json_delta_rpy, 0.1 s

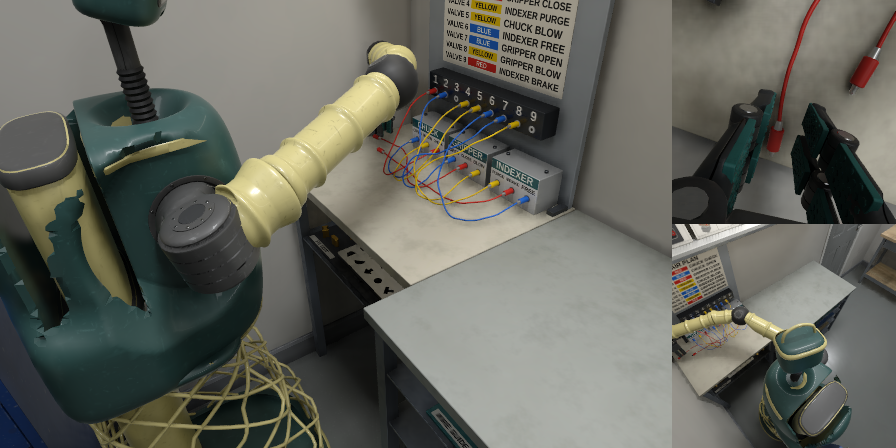R 776 391 919, 0 3 -100, -99 -13 0, 27. Base. Camera -24 -911 1585, 35 75 -56, 88 -47 -9

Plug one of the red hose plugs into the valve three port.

{"arm": {"position": {"x": -0.2, "y": 2.7, "z": -5.8}, "rotation": {"roll": 0.0, "pitch": 0.0, "yaw": -0.2}}}
